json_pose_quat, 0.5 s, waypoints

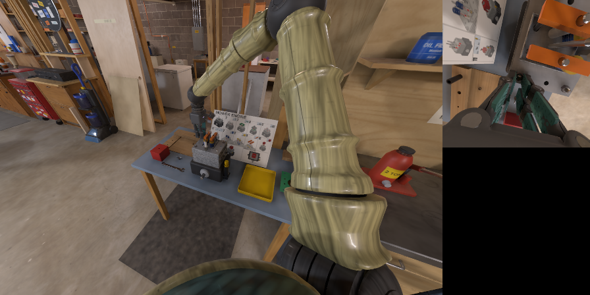R 797 -328 215, 1 -1 -100, -57 82 -1, 12. Base. Head -32 38. Camera 124 -46 683, 67 -42 -62, -53 -85 0
{"arm": {"position": [0.797, -0.328, 0.215], "rotation": [0.002, -0.301, 0.954, -0.006], "gripper": 0.012}, "base": [0.000, 0.000, 0.000], "head": [-0.560, 0.663]}

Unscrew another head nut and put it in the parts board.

{"arm": {"position": [0.781, -0.323, 0.215], "rotation": [0.000, -0.718, 0.696, 0.000], "gripper": 0.022}, "base": [0.000, 0.000, -0.001], "head": [-0.557, 0.662]}
